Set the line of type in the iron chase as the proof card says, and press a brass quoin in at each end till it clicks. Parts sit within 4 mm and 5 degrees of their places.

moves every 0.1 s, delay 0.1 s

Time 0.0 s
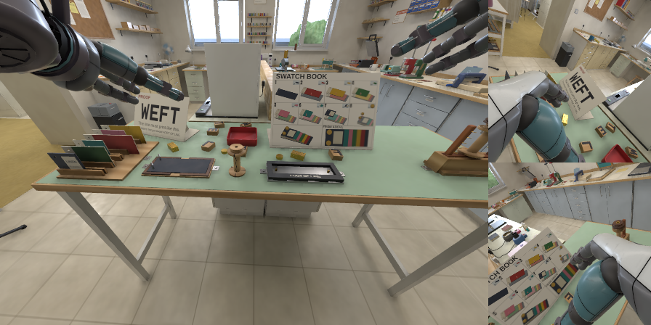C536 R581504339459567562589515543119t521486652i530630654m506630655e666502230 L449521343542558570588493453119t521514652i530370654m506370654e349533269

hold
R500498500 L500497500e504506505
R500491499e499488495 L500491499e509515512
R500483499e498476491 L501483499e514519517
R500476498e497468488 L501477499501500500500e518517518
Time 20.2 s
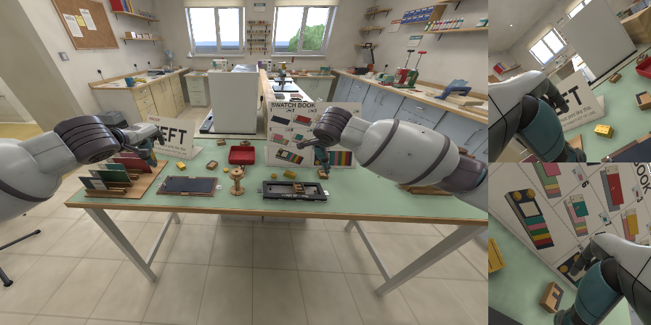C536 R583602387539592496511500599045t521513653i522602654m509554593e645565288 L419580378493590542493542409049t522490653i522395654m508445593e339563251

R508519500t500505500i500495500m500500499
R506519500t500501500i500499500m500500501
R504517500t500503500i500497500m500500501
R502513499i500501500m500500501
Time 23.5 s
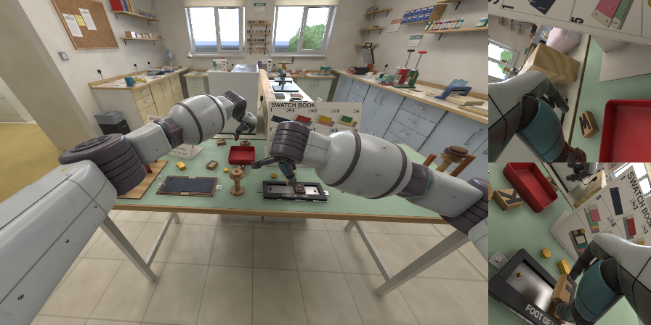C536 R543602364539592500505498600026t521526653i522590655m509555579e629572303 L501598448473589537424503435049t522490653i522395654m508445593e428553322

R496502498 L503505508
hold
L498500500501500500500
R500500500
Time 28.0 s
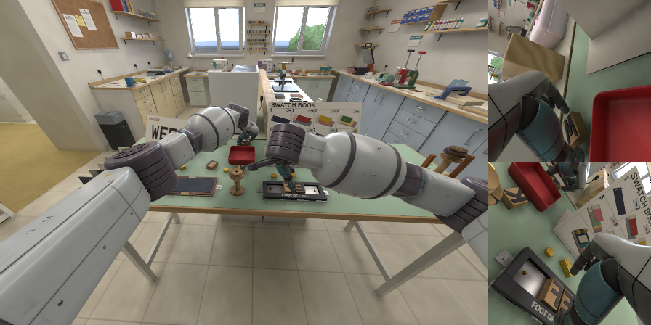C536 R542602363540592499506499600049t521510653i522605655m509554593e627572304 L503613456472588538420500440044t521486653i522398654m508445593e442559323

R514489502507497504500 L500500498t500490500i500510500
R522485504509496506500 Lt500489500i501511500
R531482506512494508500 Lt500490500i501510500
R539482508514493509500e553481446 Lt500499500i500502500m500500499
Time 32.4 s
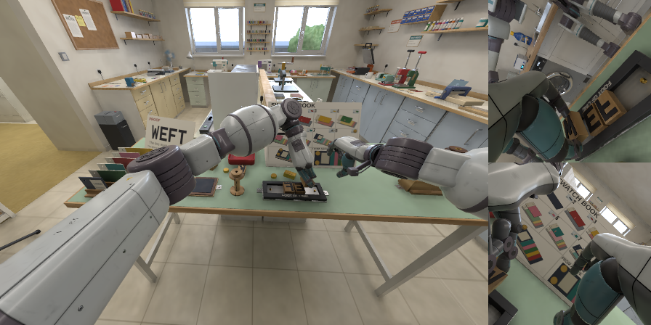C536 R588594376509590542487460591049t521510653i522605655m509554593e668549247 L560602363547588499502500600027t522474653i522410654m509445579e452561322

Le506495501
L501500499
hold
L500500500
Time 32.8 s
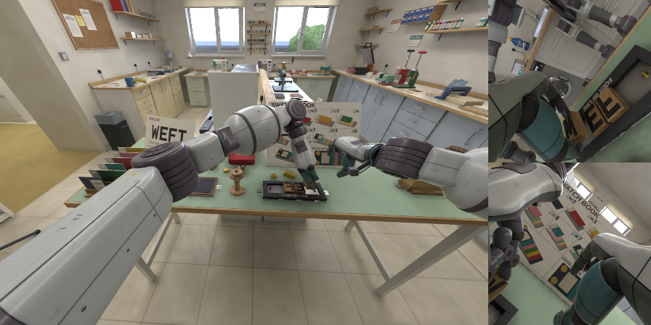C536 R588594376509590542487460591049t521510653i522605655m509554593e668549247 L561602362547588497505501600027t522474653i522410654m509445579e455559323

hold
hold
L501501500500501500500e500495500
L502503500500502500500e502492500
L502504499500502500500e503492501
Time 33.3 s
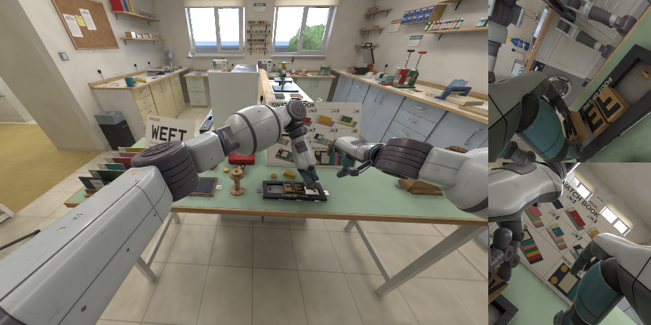C536 R588594376509590542487460591049t521510653i522605655m509554593e668549247 L562603362547588497506501600027t522474653i522410654m509445579e455558323

L502505499500502500500e503493501
L501505500e502493501
L500505500e500493501
L498505500e498494501
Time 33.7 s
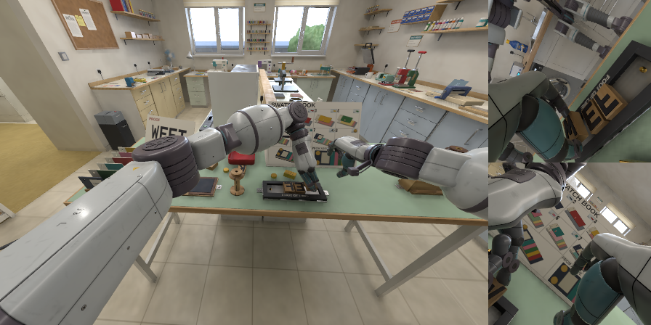C536 R588594376509590542487460591049t521510653i522605655m509554593e668549247 L562605361547588496508501600027t522474653i522410654m509445579e457555323

L498505500e499497501
L498504501e498499500
L499505500
L499505500
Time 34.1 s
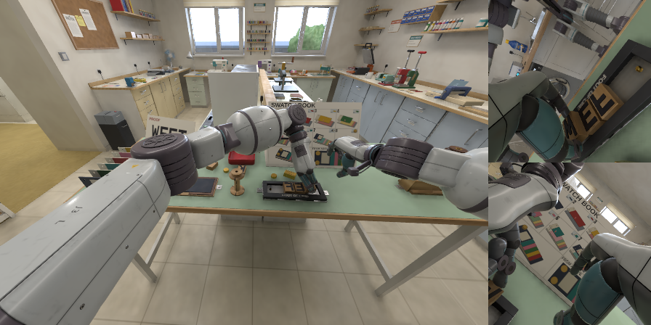C536 R588594376509590542487460591049t521510653i522605655m509554593e668549247 L562607362547588496508501600027t522474653i522410654m509445579e456554323

L500505500
L500504500
hold
hold
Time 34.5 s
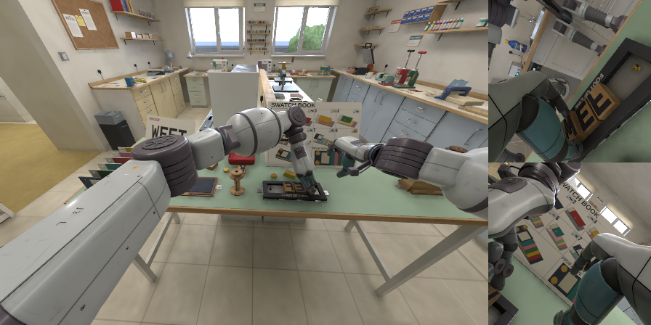C536 R588594376509590542487460591049t521510653i522605655m509554593e668549247 L562608361547588496508501600027t521474653i522410654m509445579e456555323

hold
hold
L500501500t500491499i501510499
Lt500499500i500501500
Lt500501500i500499500
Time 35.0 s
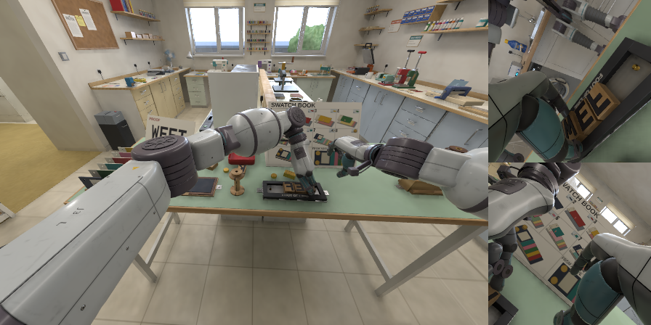C536 R588594376509590542487460591049t521510653i522605655m509554593e668549247 L562609361547588496508501600027t521475653i522409655m509445579e456555323

hold
Lt500501500
Lt500501500i500499500
Lt500505500i500495500m500500501
L500499500t500510500i499490500m500501506
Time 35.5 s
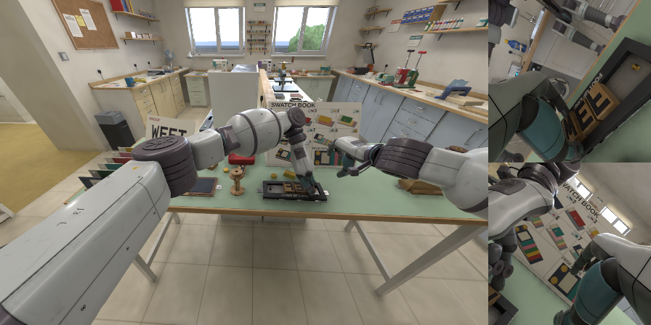C536 R588594376509590542487460591049t521510653i522605655m509554593e668549247 L562609361547588496508501600030t521477653i522407655m509445579e456555323

L500496500t500511500i499489500m500500507
L499492500t500509500i500492500m500500507
L497487501500499500500m500500507
L494483501500497501500m500501506
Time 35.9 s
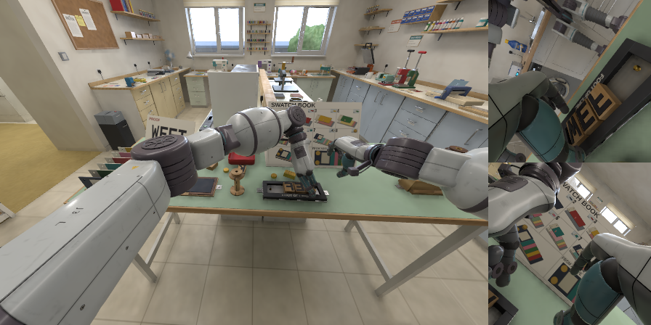C536 R588594376509590542487460591049t521510653i522605655m509554593e668549247 L561607361547588496508501600046t521487653i521396655m509445586e456554323

L486481502500494502500e481488502
L478481503500490503500m500500502e470486502
L468483504500486503500e456490500
R498499500 L463486504499483503500m500500501e450492498
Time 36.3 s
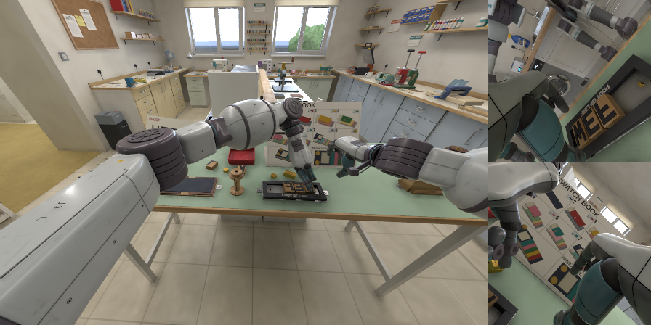C536 R588594376509590542487460591049t521510653i522605655m509554593e668549247 L556600363545589500500500600049t521490653i521395655m509446592e448550324

R494497502500501501500 L459487505499481503500e445492495
R488495504500503503500 L458488505499480503500e446492493
R478490506501506504500 L458489505499481502500e446493490
R468485509502508505500 L458489505499481501500e448492488
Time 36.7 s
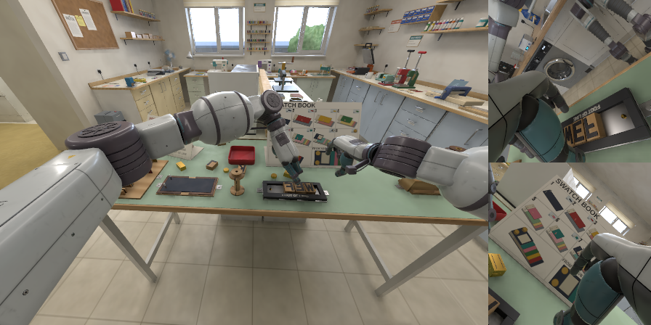C536 R586593377508591541489459591049t521510653i522605655m509554593e667550249 L540595365539592511474500597049t521490653i521395655m509446593e427547322

R457481513502510507500 L457490505500481501500e449493486
R452478516502512508500e471527556 L457490505500480501500e449491484
R449479518502513509500e464528562 L457492504500480501500e451493481
R449479520502513508500e458526563 L456491504499481500500e452492480
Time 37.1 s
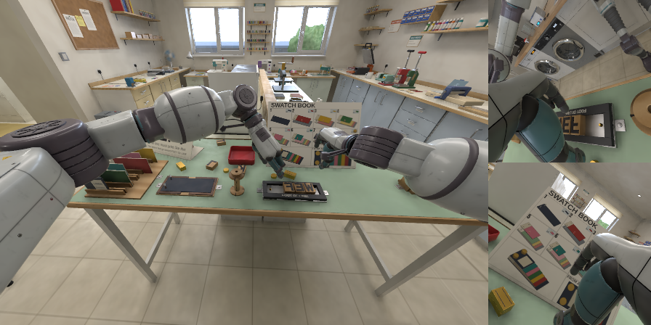C536 R571586382505590543505457590049t521510653i522605655m509554593e660560266 L523591368532592521449498586049t521490653i521395655m509446593e406543317

R449480521502512508500e453524563 L456491503500481499500e454493476
R449481523502512508500e448521561 L456492503500481499500e454493474
R449483525502513509500e444518558 L456493503500480499500e456494473
R450484526501513509500e441514555 L456493503500481498500e459494471
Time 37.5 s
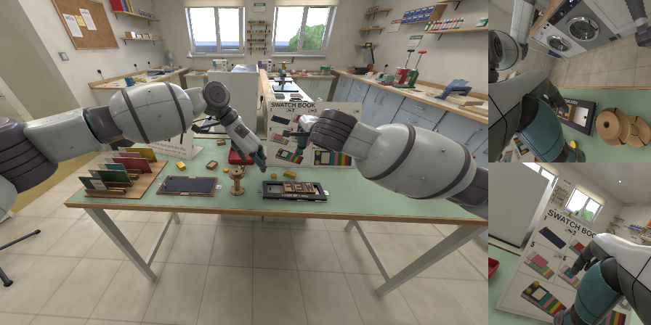C536 R550578390501590544525457587049t521510653i522605655m509554593e643569290 L506587369525592529428498569049t521490653i521395655m509446593e387540308

R450486527501513508500e439510550 L456493503500481498500e459494470
R450487529501512508500e438507546 L455494502500481498500e462494468
R451489530502512508500e437505541 L455494502500480498500e462495467
R452490531502513509500e437503536 L455496501500480497500e464496466
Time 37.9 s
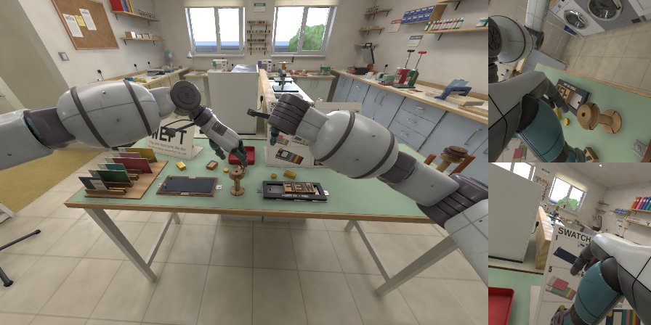C536 R530573401498589545545460580049t521510653i522605655m509554593e619574310 L488585371519592535412500547049t521490653i521395655m509446593e371537296

R452492532502513509500e436501532 L456495501500481497500e466495465
R452494533501512509500e436499528 L455496501501481497500e468495465
R453499534501512509500e436499524 L455497501501481497500e471497463
R454501535501512509500e436497520 L455498501501481497500e472497464
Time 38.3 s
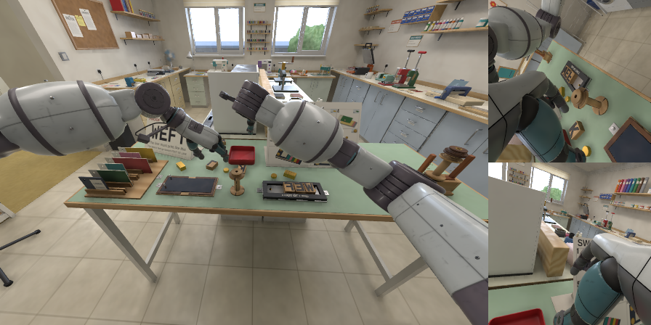C536 R511569414494588547562467571049t521510653i522605655m509554593e594574324 L469583372512591539402504521049t521490653i521395655m509446593e357535283

R455505536501512509500e436496516 L455497500500481497500e475497464
R456509536501512509500e436496512 L455499500500480497500e476498464
R457513536501512509500e437496508 L455499500500480496500e478498464
R459519536501512509500e438496505 L455500499501481496500e480499464
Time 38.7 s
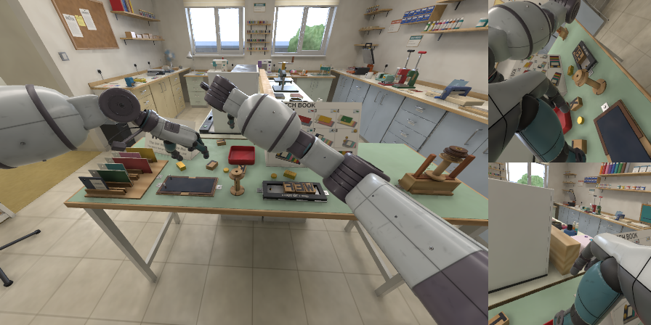C536 R493571429491587548577476559049t521510653i522605655m509554593e569573331 L451582373504591541401508494049t521490653i521395655m509446593e346534269

R463526534501512509500e439498502 L454499499501481497500e482499465
R466532531501512509500e443499498 L455500499501481497500e484500467
R471539527501512509500e449501495 L460499500501483497500e487500471
R477544523501512509500e454502493 L465501499500485497500
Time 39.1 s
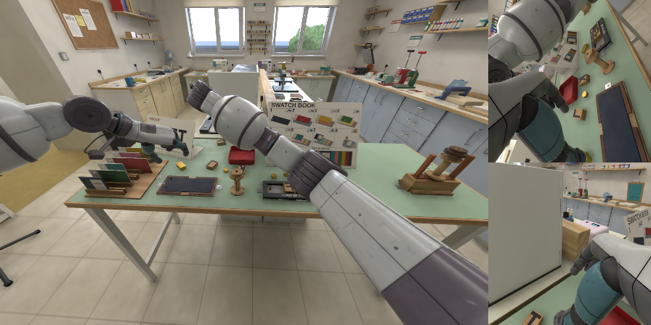C536 R478580442488586549588486545049t521510653i522605655m509554593e544571332 L432582373498591542406513467049t521490653i521395655m509446593e339534255

R483545517501511509500e465503493 L475500500500489498500
R488541512501509508500e476499495 L484499500500493499500
R494531507501506505500e488497498 L493500500
R498520504501504503500e494497499
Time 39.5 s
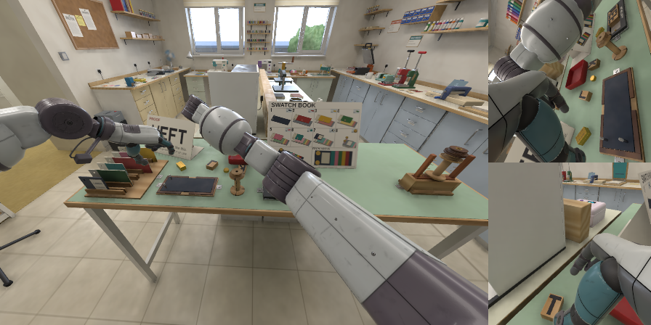C536 R470597450486585551595497531049t521510653i522605655m509554593e529571330 L421582372494591541413516453049t521490653i521395655m509446593e336534247

R500509501500502502500
R501504500
hold
hold
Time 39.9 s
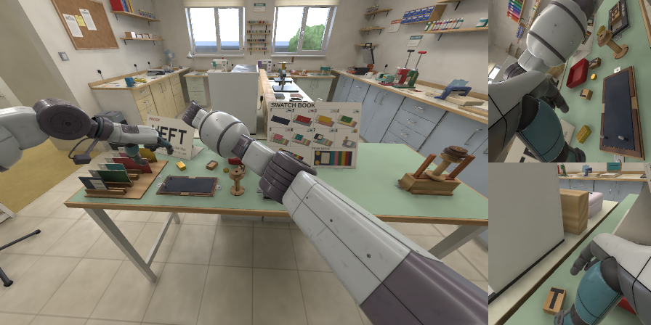C536 R469603451485584552596500527049t521510653i522605655m509554593e527570329 L420582373494591541414516452049t521490653i521395655m509446593e335534247

hold
R499503503t500503500i499497500 L500500500500499500500
R499506506t500505500i500496500e497493500
R497511509500499500500t500501500i500499500e494490501
R498514511t500502500i500498500e491488501
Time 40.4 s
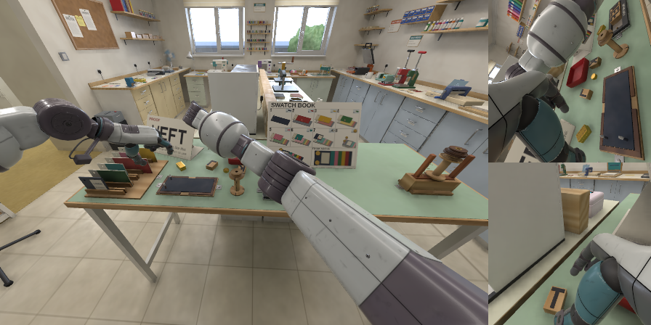C536 R469604452485584552596500528045t521513653i521603655m509554593e526569329 L420582373493591541414516451049t521490653i521395655m509446593e335534247

R496517512500499500500t501500500i500500499e486488498
R496516512i500499500e483488496
R497515510i500501500e482491495
R498512508e485493495
